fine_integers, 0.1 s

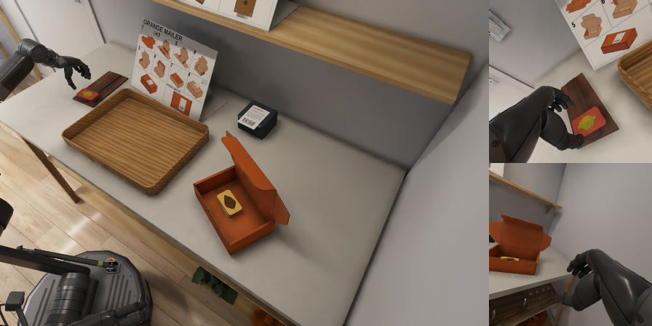R 457 -199 203, 43 45 -78, 86 6 50, 42, tips 15 19 124, 21 75 125, 4 76 125, -12 76 122, -27 78 109. L 33 735 89, 0 0 -100, -46 -89 0, 62, tips 15 -8 125, 21 -85 126, 4 -85 126, -13 -86 122, -27 -88 109. Base. Camera 678 -361 894, 3 62 -78, 100 -4 1
45688,-19889,20293,18709,22503,10142,4171,1520,1855,12418,2122,7499,12525,439,7553,12495,-1235,7566,12158,-2740,7768,10900,3322,73507,8882,30500,-7458,-14,6238,1521,-792,12451,2087,-8535,12560,425,-8525,12560,-1253,-8571,12161,-2716,-8835,10947,0,0,0

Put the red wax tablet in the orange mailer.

45718,-19906,20291,18709,22498,10155,4178,1534,1888,12453,2120,7505,12523,441,7560,12491,-1232,7574,12155,-2745,7784,10899,2772,73724,8803,30516,-7385,6,6290,1524,-730,12419,2084,-8551,12560,428,-8586,12560,-1251,-8588,12162,-2713,-8835,10962,17,-14,-2
